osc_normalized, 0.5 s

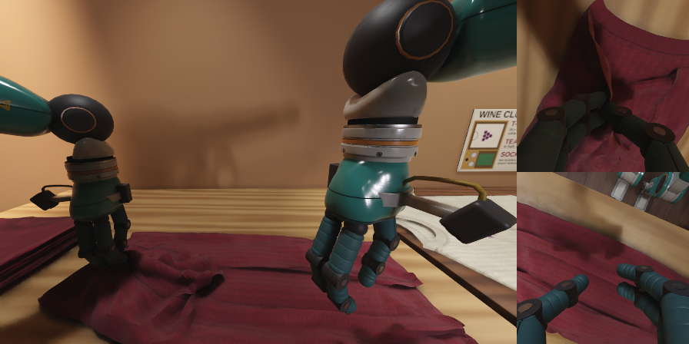R 365 -110 116, 0 0 -100, -43 90 0, 30, tips 0 -24 145, 12 23 146, -12 23 147. L 468 260 67, 0 0 -100, 98 21 0, 0, tips 0 7 146, 12 -4 148, -12 -3 147. Base. Head 0 14. Camera 202 0 288, 97 0 -24, 0 -100 0

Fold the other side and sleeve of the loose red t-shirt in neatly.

[0.000, 0.000, 0.000, 0.000, 0.000, 0.000, 0.53, 0.000, 0.000, 0.000, 0.000, 0.000, 0.000, 0.000, 0.000, 0.000, -0.180, 0.155, 0.040, -0.001, 0.006, 0.239, 1.00, 0.000, 0.000, 0.000, 0.000, 0.000, 0.000, 0.000, 0.000, 0.000, 0.000, 0.000, 0.000, 0.000, 0.000]
